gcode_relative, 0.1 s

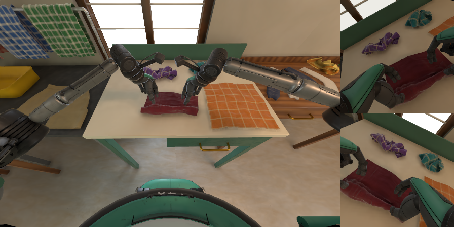R 483 -69 915, -27 26 -93, 96 -3 -29, 35, tips 15 22 124, 23 72 126, 6 72 126, -10 41 65, -21 39 59. L 487 75 921, -30 -23 -93, -95 4 30, 38, tips 14 -21 124, 24 -73 125, 7 -73 125, -10 -40 66, -22 -39 60. Base. Head 0 48. Camera 124 0 1303, 58 0 -81, 0 -100 0

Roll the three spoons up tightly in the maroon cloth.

T1 G91 G1 X-1.8 Y0.0 Z0.5 A-0.3 B-3.8 C0.2 S38.2
T1 M100 (middle) 0.0 1.1 0.0
T1 M100 (ring) 0.0 -1.0 0.7
T2 G91 G1 X-1.9 Y-0.1 Z0.1 A-0.1 B-3.9 C0.1 S38.6
